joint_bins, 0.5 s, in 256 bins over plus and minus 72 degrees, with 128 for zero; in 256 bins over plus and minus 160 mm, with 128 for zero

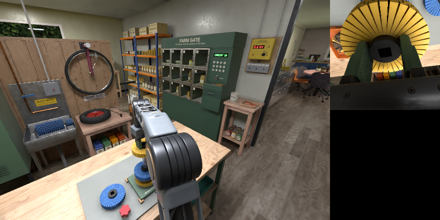R joints 18 16 83 0 81 -19, 495 -145 279, 0 0 -100, -2 100 0, 41. Torso joints 429. Base. Camera 12 109 691, 71 -57 -40, -62 -78 0

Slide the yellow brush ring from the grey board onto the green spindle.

127 128 130 128 126 128 83 128 128 128 128
